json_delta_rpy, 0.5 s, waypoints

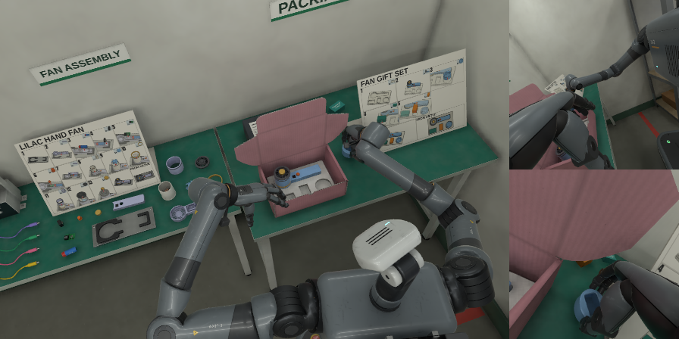R 691 -84 812, 2 10 -99, 100 7 3, 48, tips 16 12 124, 26 76 125, 6 77 125, -13 41 58. L 362 246 979, -9 -28 -96, -38 90 -23, 96, tips 17 13 122, 29 -106 123, 6 -107 125, -18 -107 121. Base. Camera -209 221 2004, 58 4 -81, -8 -99 -10

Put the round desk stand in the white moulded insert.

{"right": {"position": {"x": -81.8, "y": -12.2, "z": 59.1}, "rotation": {"roll": 0.0, "pitch": 0.1, "yaw": 0.0}, "grip": 0.35, "thumb": {"thumb_x": 1.3, "thumb_y": 21.0, "thumb_z": -3.0}, "index": {"index_x": -0.9, "index_y": -10.3, "index_z": -1.9}, "middle": {"middle_x": 0.0, "middle_y": -11.6, "middle_z": -2.9}, "ring": {"ring_x": 0.2, "ring_y": 0.1, "ring_z": -0.2}}, "left": {"position": {"x": -0.3, "y": -0.1, "z": 0.2}, "thumb": {"thumb_x": -0.1, "thumb_y": 0.0, "thumb_z": 0.0}}}
